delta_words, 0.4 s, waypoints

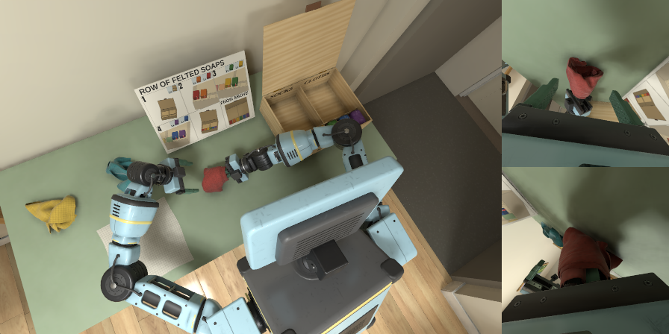R -39 1009 273, -85 46 -25, 52 71 -47, 4. L -124 937 250, 59 79 17, -27 -1 96, 96. Base. Camera 1868, 10 95 30, 99 -10 0

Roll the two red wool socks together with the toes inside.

R left 1 down 1 away 1 tipaway 0 open 1 L right 8 down 10 away 2 tipaway 0 open 13 B500500500
